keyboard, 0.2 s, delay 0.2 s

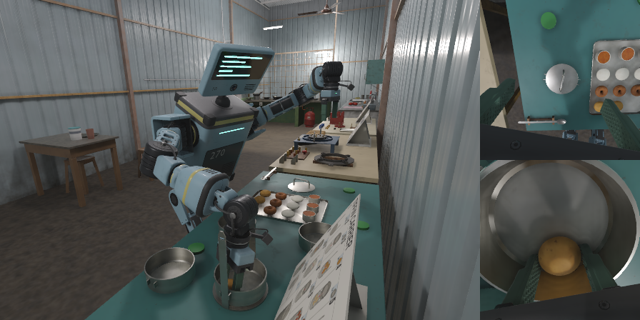R -41 507 571, -17 98 -10, 50 0 -86, 51. L 411 162 1232, 0 100 0, -65 0 -76, 110. Base. Camera 534, -1 28 96, 100 3 0

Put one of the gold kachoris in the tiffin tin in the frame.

R> z14
